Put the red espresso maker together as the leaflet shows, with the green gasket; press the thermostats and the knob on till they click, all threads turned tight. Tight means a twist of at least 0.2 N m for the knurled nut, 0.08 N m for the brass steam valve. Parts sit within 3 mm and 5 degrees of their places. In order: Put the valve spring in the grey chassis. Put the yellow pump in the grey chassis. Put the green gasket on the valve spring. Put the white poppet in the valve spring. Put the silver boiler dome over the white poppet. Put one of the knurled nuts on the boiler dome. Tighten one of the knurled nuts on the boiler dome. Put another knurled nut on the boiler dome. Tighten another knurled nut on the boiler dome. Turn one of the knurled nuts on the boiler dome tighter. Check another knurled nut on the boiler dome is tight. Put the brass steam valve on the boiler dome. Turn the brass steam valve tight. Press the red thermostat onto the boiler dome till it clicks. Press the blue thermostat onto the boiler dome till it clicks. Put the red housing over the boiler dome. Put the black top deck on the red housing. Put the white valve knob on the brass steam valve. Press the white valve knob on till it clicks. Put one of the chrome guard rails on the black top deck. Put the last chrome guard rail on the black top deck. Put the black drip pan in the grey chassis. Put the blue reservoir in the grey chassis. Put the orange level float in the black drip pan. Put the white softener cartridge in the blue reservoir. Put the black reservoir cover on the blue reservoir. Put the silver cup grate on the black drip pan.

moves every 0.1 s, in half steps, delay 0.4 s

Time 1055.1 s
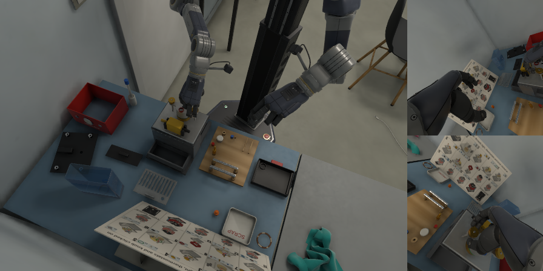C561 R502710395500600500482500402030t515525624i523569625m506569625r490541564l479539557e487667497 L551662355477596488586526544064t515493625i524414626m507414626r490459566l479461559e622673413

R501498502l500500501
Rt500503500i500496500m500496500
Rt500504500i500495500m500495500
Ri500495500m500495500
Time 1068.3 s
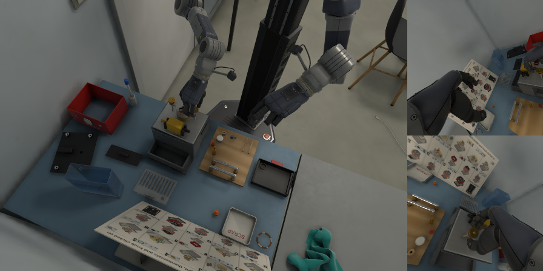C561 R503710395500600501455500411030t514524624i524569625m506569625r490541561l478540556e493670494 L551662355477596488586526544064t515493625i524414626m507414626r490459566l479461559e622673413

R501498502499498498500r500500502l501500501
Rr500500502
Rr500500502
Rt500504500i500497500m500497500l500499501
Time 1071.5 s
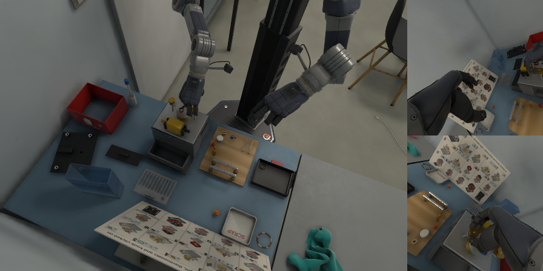C561 R503710395501600500465500406017t511531624i525561625m506564625r490542556l478541551e492669496 L551662355477597488586526544064t515493625i524414626m507414626r490459566l479461559e622673413

R499498503501514502500
R501498502501514502500t510528489i496487495
R500498500500518500500
R498498501500522500500
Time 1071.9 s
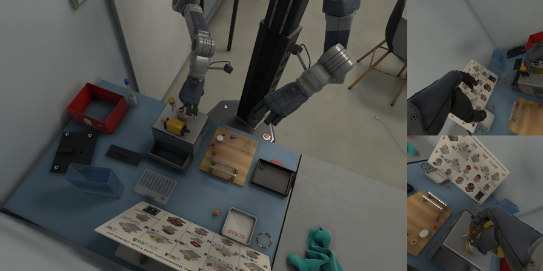C561 R502710395501600500462500407016t512531624i525562625m505562624r490543556l478542551e493670496 L551662355477597488586526544064t515493625i524414626m507414626r490459566l479461559e622673413

R499498503500516500500
hold
hold
R498498504500508500500
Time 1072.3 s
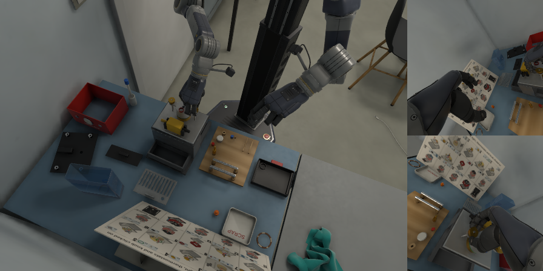C561 R503710395500600500449500414017t514531624i523562625m505562624r490543556l478542551e494670493 L551662355477597488586526544064t515493625i524414626m507414626r490459566l479461559e622673413

R498498504500514500500
R499498503500514500500
R499498503500514500500
R498498504500520500500
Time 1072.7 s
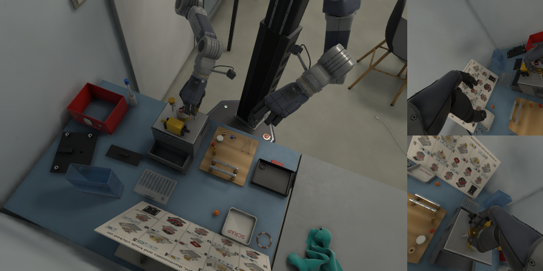C561 R503710395501600500446500416017t514531624i523562625m505562624r490543556l478542551e495670493 L551662355477597488586526544064t515493625i524414626m507414626r490459566l479461559e622673413

R498498504500524500500e498494480
R499498503500516500500
hold
hold
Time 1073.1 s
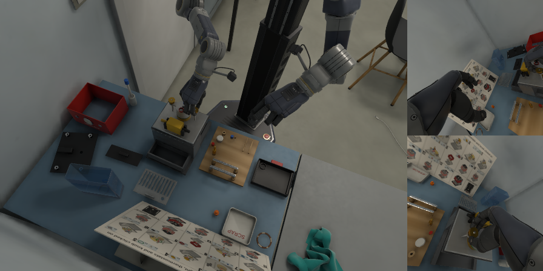C561 R503710395501600500438501422017t513531624i523562625m505562625r490543556l478542551e496670491 L551662355477597488586526544064t515493625i524414626m507414626r490459566l479461559e622673413

Rt510527489m500488495
Rt505514496i499494498m500494498
R499500503500500500500t500499500i500501500m500500501
Rt500498500i500502500m500501500
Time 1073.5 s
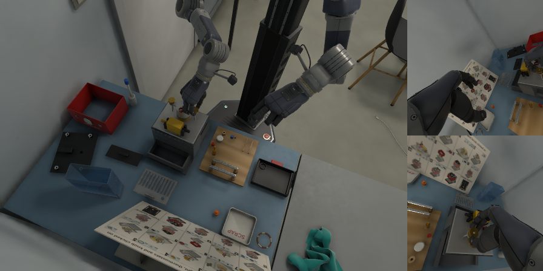C561 R503710395501600500431501428017t512530624i523562625m505563625r490543556l478542551e496670489 L551662355477597488586526544064t515493625i524414626m507414626r490459566l479461559e622673413

R499500503500500500500t501498500i500503500m500503500
Rt501497500i500504500m500504499
R502498503500498500500i500504500
R502498503500492500500t500497500i500502500m500501500
R502500503500482500500t501498500i500501500m500501500r500499502l500499501
R502500503500462500500t502499500i500501500m501501500r500498506l501498505
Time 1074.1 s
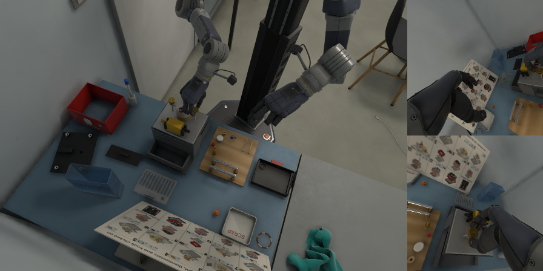C561 R502710395501600500431501427024t511527624i524565625m505566625r490543556l478542551e496670489 L551662355477597488586526544064t515493625i524414626m507414626r490459566l479461559e622673413

R500498504500440500500t503500500m501501500r500499504l500499503
R500498504500432500500r500498504l501498505e466488533
R498498504497436499500r500499505l500500503
R498498504497460499500
